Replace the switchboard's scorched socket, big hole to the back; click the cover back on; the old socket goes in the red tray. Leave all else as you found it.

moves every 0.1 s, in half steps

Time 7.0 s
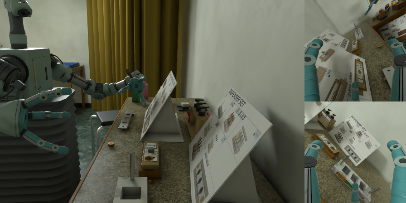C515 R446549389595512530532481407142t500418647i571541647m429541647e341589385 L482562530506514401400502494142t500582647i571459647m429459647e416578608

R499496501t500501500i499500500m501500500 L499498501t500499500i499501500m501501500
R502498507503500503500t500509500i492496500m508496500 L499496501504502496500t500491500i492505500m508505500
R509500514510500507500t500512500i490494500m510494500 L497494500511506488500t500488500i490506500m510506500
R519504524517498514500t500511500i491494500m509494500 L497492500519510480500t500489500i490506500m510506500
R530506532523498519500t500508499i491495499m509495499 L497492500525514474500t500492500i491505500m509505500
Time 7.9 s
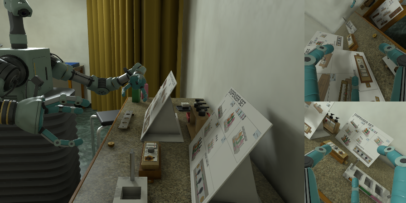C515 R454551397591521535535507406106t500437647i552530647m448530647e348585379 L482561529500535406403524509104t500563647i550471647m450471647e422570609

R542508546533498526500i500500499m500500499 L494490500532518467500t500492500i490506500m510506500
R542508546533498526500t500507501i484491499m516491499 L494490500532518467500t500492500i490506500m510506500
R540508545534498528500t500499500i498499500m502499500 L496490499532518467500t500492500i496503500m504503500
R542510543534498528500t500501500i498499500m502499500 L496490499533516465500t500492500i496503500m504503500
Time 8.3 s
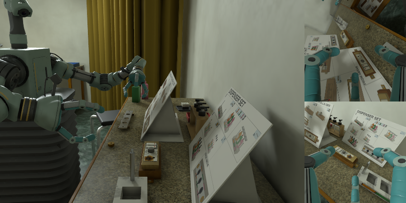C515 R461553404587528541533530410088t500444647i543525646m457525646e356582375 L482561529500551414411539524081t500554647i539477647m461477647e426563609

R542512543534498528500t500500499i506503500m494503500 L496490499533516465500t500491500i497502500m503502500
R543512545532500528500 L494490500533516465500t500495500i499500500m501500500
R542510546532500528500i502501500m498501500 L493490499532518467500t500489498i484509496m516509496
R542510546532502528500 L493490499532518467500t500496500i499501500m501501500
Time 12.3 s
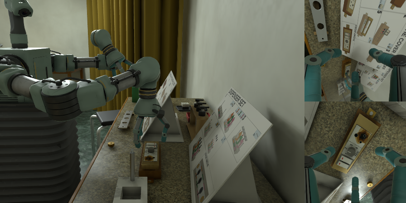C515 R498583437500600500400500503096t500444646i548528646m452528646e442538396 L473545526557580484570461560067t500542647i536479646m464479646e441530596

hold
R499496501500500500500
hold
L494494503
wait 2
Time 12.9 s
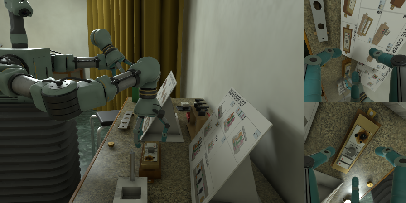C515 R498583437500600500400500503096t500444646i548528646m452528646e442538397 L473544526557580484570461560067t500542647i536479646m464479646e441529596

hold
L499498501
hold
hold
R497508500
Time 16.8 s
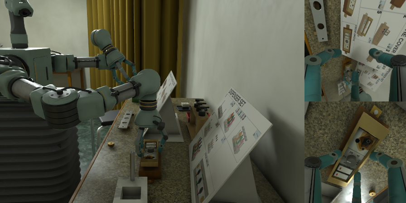C515 R499592436500600500400500503065t500459648i532525648m468525649e441543396 L473544526557580484570461560067t500542647i536479646m464479646e441529597

R493472502
R493468502
R496466501
R497468503
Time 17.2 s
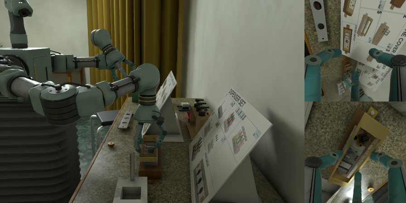C515 R498587436500600500400500503065t500461648i532527649m468527649e441541396 L473544526557580484570461560067t500542647i536479646m464479646e441529597

R500476503
hold
hold
hold
R499480501499500496500
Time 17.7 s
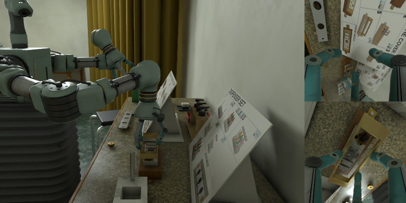C515 R498585437500600500400500503065t500461648i532527649m468527649e441539396 L473544526557580484570461560067t500542647i536479646m464479646e441529596

R501464504498500490500
R506444506498500479500
R511432508498498470500
R514424508497498463500e488464480
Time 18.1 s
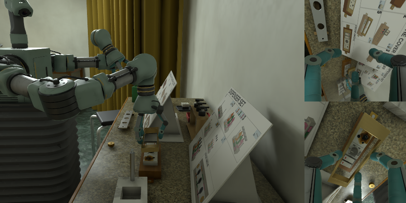C515 R500579437509600499400509503065t500461648i532527649m468527649e441536395 L473544526557580484570461560067t500542647i536479646m464479646e441529596

R516420510496498458500e487464479
R517418511496498458500e488470483 Le501506499
R517416511498498456500e487474485
R519416510498498456500e488470486
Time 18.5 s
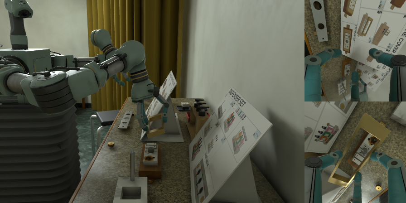C515 R504566438532595497405532501065t500461647i532527649m468527649e438531391 L473544526557580484570462560067t500542647i536479646m464479646e441529597

R519416510496498455500
R517418511496496458500
R517422511496498460500e491472492
R516432510498498468500e493474493
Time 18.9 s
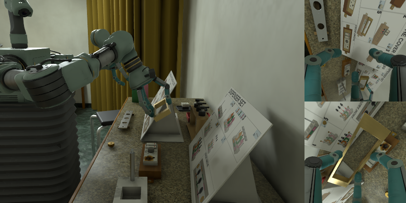C515 R508553440554584496416554499065t500461647i532527649m468527649e436526389 L473544526557580484570461560067t500542647i536479646m464479646e441529597

R511446508500498475500
R506466506498498484500
hold
hold
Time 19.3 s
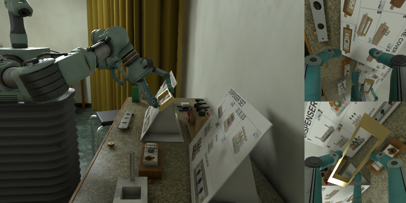C515 R510546441563577496423563498065t500461647i532527649m468527649e435523388 L473544526557580484570461560067t500542647i536479646m464479646e441529597

R497496503
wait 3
B500500499
B502498492
B506495479
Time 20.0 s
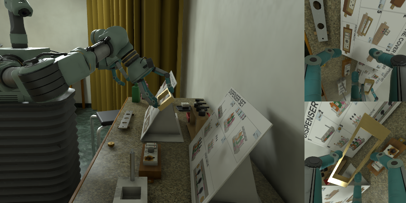C515 R509546440563577496423563498065t500461647i532527649m468527649e435523387 L473544525557580484571461559067t500542647i536479646m464479646e442529596

B511492463
B515489448
B518486436
B520483428
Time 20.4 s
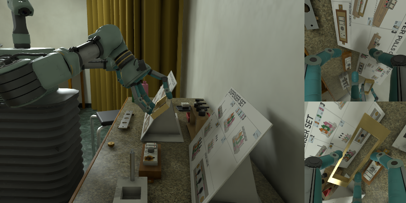C515 R506546416562577487423563508065t500461647i532527649m468527649e424523374 L481544505555580476578462549067t500542647i536479646m464479646e459530579

R496496499501500499500 B521482424
B522482423
B521483426
R497496503 B519484433
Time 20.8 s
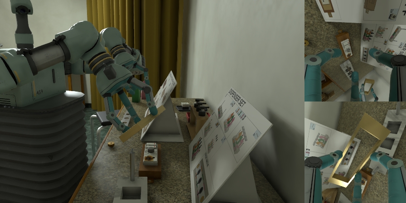C515 R493546378558577475427564525065t500461647i532527649m468527649e404523354 L488544470548580466587461532067t500542647i536479646m464479646e482529548

B516487443
B512490456
B508494471
B503497487
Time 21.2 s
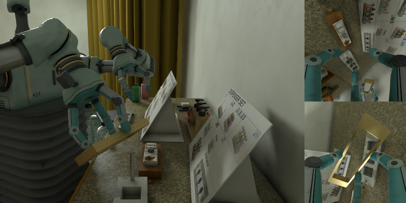C515 R480546356555577467431564534065t500461647i532527649m468527649e390523345 L488544449543581460590461520067t500542647i536479646m464479646e492529527

hold
hold
hold
hold
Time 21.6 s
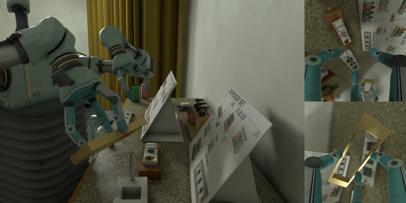C515 R480545357554577467431564534065t500461647i532527649m468527649e389523345 L488544449543580459590461520067t500542647i536479646m464479646e493529526

hold
hold
hold
hold
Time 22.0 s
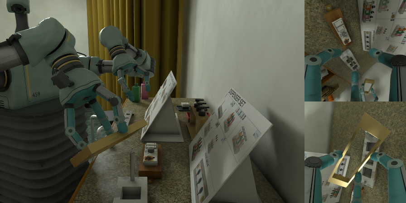C515 R480546356554577467431563534065t500461647i532527649m468527649e389523345 L488544448543580459590461520067t500542647i536479646m464479646e493529526

L500504500504506499500
L504510496510514498500
L507518490517524497500
L508524486521532495500
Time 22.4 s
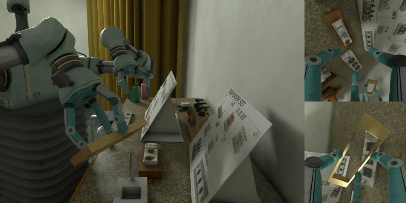C515 R480546356554577467431564534065t500461647i532527649m468527649e389523345 L488546448541582460591460512067t500542647i536479646m464479646e493531525

L508528483524538495500e497532477
L508530483525540494500e497530477
L511530483527540495500e495528473
L511532483527542495500e495524476
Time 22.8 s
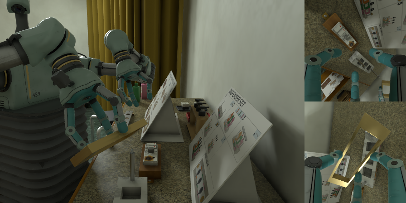C515 R480546356554577467431564534065t500461647i532527649m468527649e389523345 L490551445536586464590458487067t500542647i536479646m464479646e492535522

L512534481525542497500e495522476
L512536481525542497500
L511536480523542497500
L511536480524542498500e492530470
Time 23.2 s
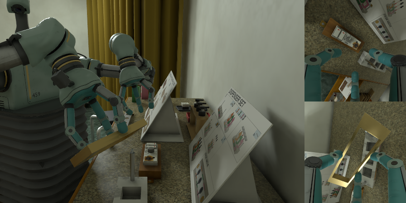C515 R480546356554577467431564534065t500461647i532527649m468527649e389523345 L492558441529591470582460460067t500542647i536479646m464479646e491539518

L512538479523544500500e492526473
L514540477523544500500
L514540477521544501500
L514540477521544501500e489522465
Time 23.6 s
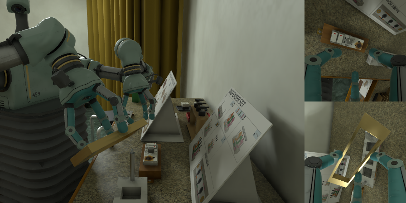C515 R480546356554577467431564534065t500461647i532527649m468527649e389523345 L494565437522594476569467436067t500542647i536479646m464479646e490542513

L514540477520544502500e488522463
L514540477520544502500e487522462
L512540479518544504500e487518462
L512540479518544504500e487514462
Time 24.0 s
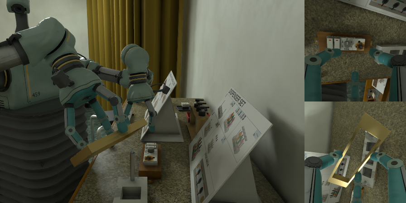C515 R480546356554577467431564534065t500461647i532527649m468527649e389523345 L496572433515597482551477417067t500542647i536479646m464479646e488545507

L512538479518546504500
L512538479517546505500
L512538479516546507500e482512452
L512536479516544507500e481508451
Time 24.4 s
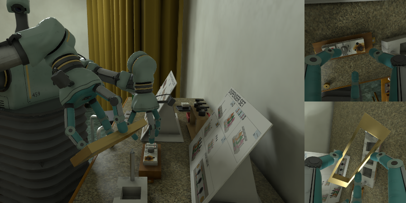C515 R480546356554577467431564534065t500461647i532527649m468527649e389523345 L499578429508599490528488405067t500542647i536479646m464479646e486547500

L514536480516544507500
L512532481514542508500
L510528484511536508500
L507522490510528507500
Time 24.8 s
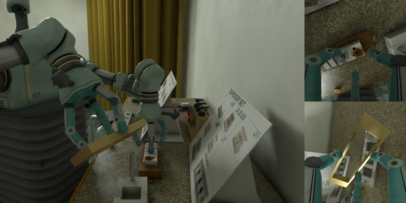C515 R480546356554577467431564534065t500461647i532527649m468527649e389523345 L501585426501600497505497400067t500542647i536479646m464479646e482548492

L503512494506518503500
hold
hold
hold
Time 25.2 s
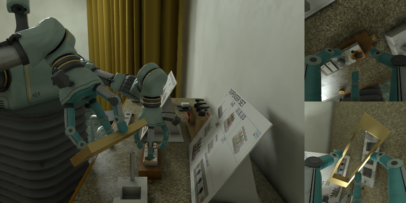C515 R480546356554577467431564534065t500461647i532527649m468527649e389523345 L501587425500600500497500400067t500542647i536479646m464479646e481548489

hold
hold
L496510504
L497524506
L497534506
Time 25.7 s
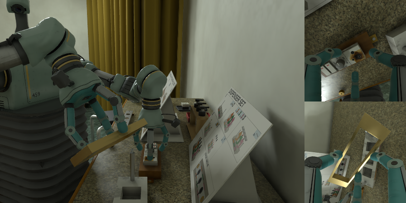C515 R480546356554577467431564534065t500461647i532527649m468527649e389523345 L501589425500600500497500400067t500542647i536479646m464479646e481549490

L499534504
L497532503
L497528503
L497518503
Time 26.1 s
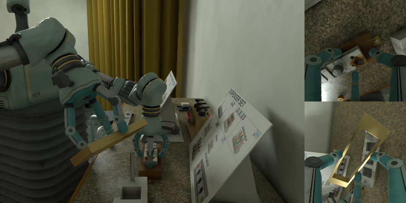C515 R480546356554577467431564534065t500461647i532527649m468527649e389523345 L501595425500600500497500400067t500542647i536479646m464479646e479554490

L499508504
hold
hold
hold
Lt500496500i497502500m503502500
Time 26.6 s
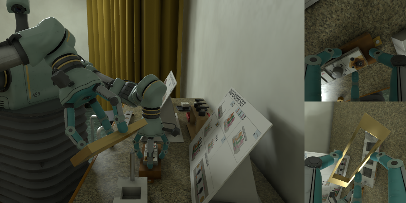C515 R480546356554577467431564534065t500461647i532527649m468527649e389523345 L501596425500600500497500400067t500542647i536479646m464479646e479555490

Lt500488500i490506500m510506500
Lt500488500
Lt500488500i490506500m510506500
Lt500488500i501499500m499499500
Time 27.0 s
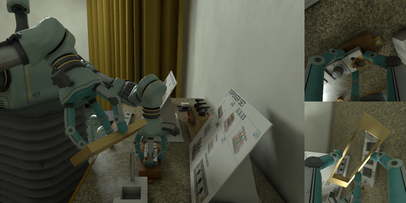C515 R480546356554577467431564534065t500461647i532527649m468527649e389523345 L501595425500600500497500400050t500529647i530483647m470483647e479555490

Lt500499499i495502498m505502498
Lt500495497i488506496m512506496
Lt500492495i481511493m519511493
L499494504
L497478503i482508493m518508493
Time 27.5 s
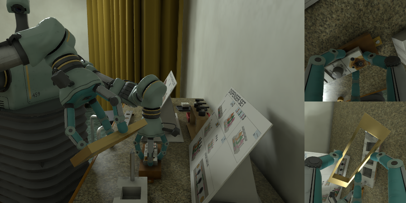C515 R480546356554577467431564534065t500461647i532527649m468527649e389523345 L501596425500600500497500400046t500527646i529485646m471485646e479555490

L497460503i482507494m518507494
L497434503
L499414504499498499500
L496404513491486494500e529426525
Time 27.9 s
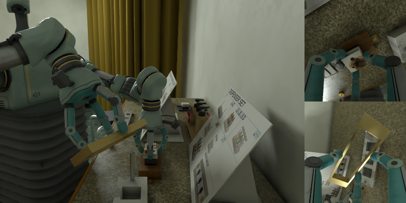C515 R480546356554577467431564534065t500461647i532527649m468527649e389523345 L501588425500600500497500400046t500527646i529485646m471485646e481549490

L493404524486474492500
L492410534480464489500
L492416537477460489500
L492420537476458488500
